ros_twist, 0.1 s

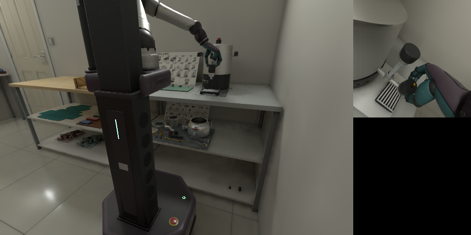R 492 -229 967, 0 2 -100, 14 -99 -2, 36, tips 14 21 124, 24 72 125, 6 72 124, -10 41 57, -21 40 52. Base. Camera -598 -420 1044, 86 35 -37, 37 -93 -2

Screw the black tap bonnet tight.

twist: {linear: {x: 0.000, y: -0.005, z: 0.000}, angular: {x: 0.00, y: 0.03, z: -2.04}}
gripper: {position: 0.021}
thumb: {thumb_x: 0.001, thumb_y: -0.013, thumb_z: 0.001}
index: {index_x: 0.000, index_y: 0.000, index_z: 0.000}
middle: {middle_x: 0.005, middle_y: 0.013, middle_z: 0.005}
ring: {ring_x: 0.000, ring_y: 0.000, ring_z: 0.000}
little: {little_x: 0.000, little_y: 0.000, little_z: 0.000}
cmd_vel: {linear: {x: 0.000, y: 0.000}, angular: {z: 0.00}}
